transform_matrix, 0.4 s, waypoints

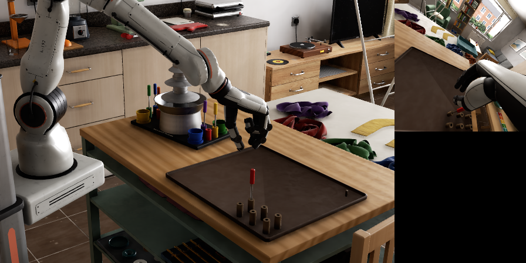R 400 -459 1067, 8 -4 -100, 81 -58 9, 20, tips 21 48 177, 34 89 178, 10 89 178, -14 58 88, -30 56 79. Base. Camera -938 -1165 1703, 78 51 -37, 55 -84 0
matrix: 0.580 0.811 0.076 0.400 0.815 -0.579 -0.040 -0.459 0.011 0.085 -0.996 1.067; gripper: 0.020; thumb: 0.021 0.048 0.177; index: 0.034 0.089 0.178; middle: 0.010 0.089 0.178; ring: -0.014 0.058 0.088; little: -0.030 0.056 0.079
base: 0.000 0.000 0.000

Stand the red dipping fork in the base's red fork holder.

matrix: 0.587 0.807 0.060 0.352 0.809 -0.586 -0.037 -0.503 0.005 0.071 -0.997 1.049; ring: -0.014 0.059 0.088; little: -0.030 0.056 0.080
